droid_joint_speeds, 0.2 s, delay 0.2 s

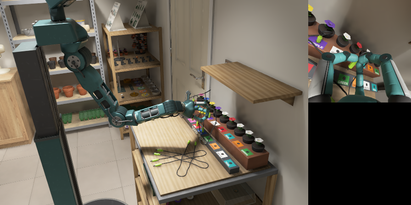R joints 22 21 87 54 -65 33, 691 -132 182, 94 -19 -27, -12 -96 26, 2, tips 0 -13 137, 4 2 136, -8 5 135. Torso joints 733. Base. Camera 115 -1185 808, 23 87 -43, 96 -28 -5

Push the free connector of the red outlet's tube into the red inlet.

[-0.15, 0.33, -0.94, 0.46, 0.88, -0.82, 1.00, 0.000, 0.000, 0.000, 0.000, 0.000, 0.000, 0.000, 0.000, 0.000, 0.000, 0.000, 0.000, 0.00]
